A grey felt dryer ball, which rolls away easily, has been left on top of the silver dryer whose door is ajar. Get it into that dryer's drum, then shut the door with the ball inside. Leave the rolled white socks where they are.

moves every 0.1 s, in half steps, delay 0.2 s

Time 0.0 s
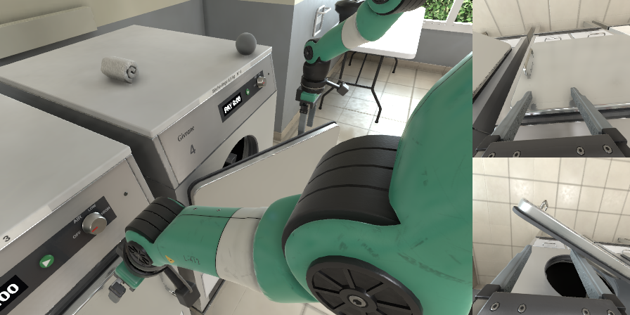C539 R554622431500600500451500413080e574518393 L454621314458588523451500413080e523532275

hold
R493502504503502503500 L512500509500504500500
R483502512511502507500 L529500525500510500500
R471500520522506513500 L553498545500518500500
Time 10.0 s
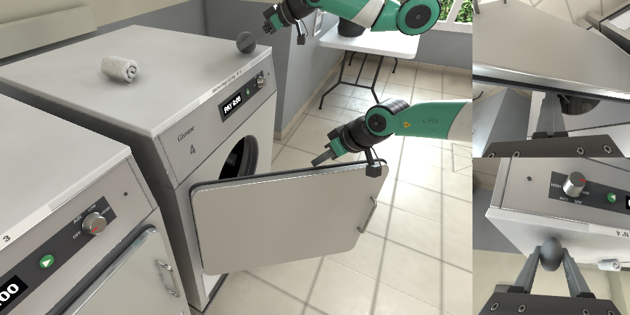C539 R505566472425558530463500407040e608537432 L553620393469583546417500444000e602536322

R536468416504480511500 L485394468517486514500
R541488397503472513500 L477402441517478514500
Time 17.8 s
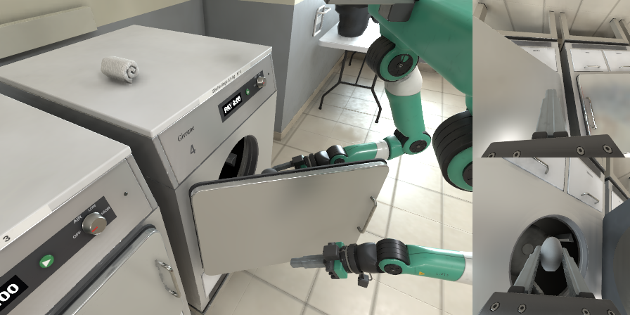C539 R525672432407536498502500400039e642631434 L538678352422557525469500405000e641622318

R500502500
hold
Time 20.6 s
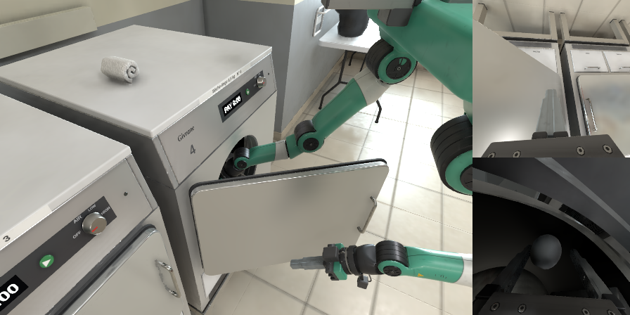C539 R468705437443582502497500400079e558628435 L539680352422557525469500405000e641623318

hold
hold
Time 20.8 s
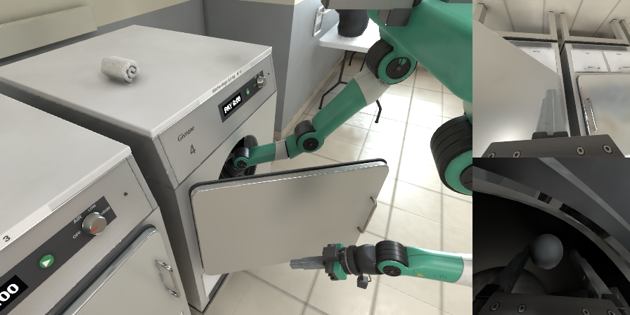C539 R468705437443582502498500400079e558628435 L538679352422557525469500405000e641623318

R502480499500500508500
R505460495500498516500
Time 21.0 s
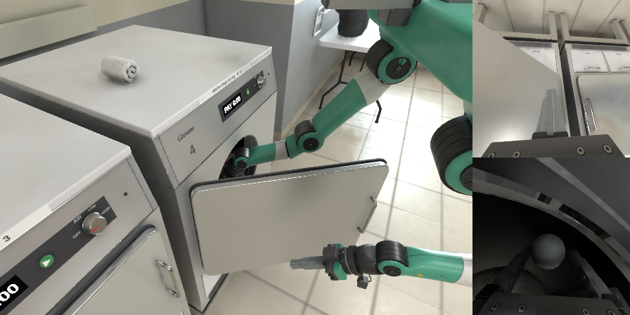C539 R468705437443582502498500400079e558628435 L538679352422557525469500405000e641623318

R514438491500498527500
R526426488500498533500
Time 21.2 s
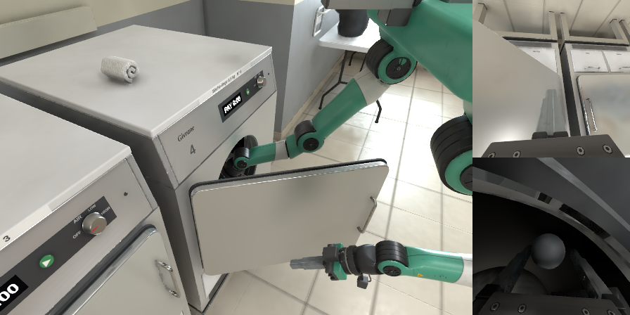C539 R468704437443582502498500400079e559629435 L538679352422557525469500405000e641623318

R547422482500496533500
R573424478501496531500
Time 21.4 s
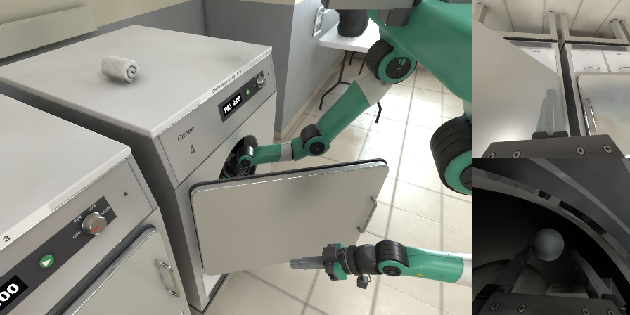C539 R468699437437577501498500400079e566633434 L538680352422557525469500405000e641623318

R594434477499494529500
R606442480500494527500
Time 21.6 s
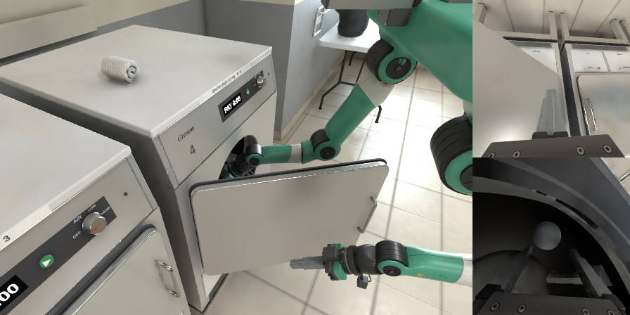C539 R470694436431572501499500400079e576637434 L538679352422557525469500405000e641623318

R610454485499496522500
R613462490499496520500
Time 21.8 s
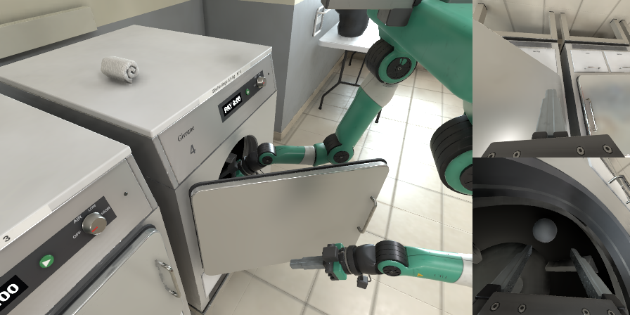C539 R479686433423564500500501400079e587641433 L538679352422557526469500405000e641623318

R618472497498498516500
R619480501499498514500
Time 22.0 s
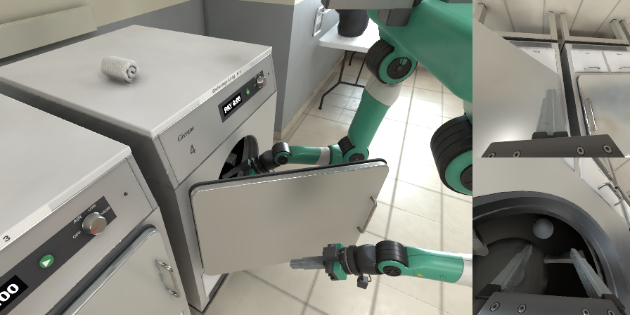C539 R489681432419559499502501400079e600642433 L539680352422557526469500405000e641623318

R618484503499500512500
R614488506500502510500
